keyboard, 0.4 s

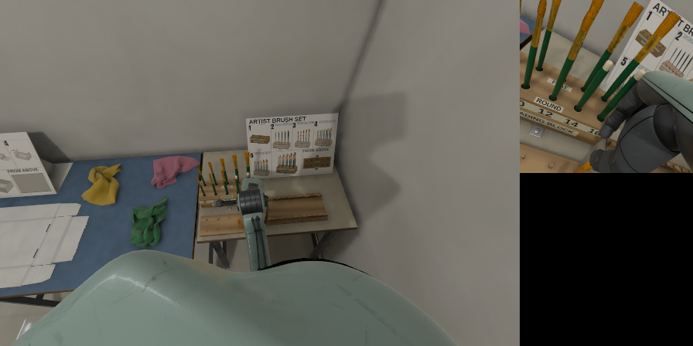R -49 777 418, -8 100 1, 10 0 99, 8, tips 20 37 149, 21 75 151, 8 52 89, -13 48 79. Base. Head 40 54. Camera 1677, 0 81 58, 100 0 0

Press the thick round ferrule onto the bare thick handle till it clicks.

> d8 f18 s6 q3
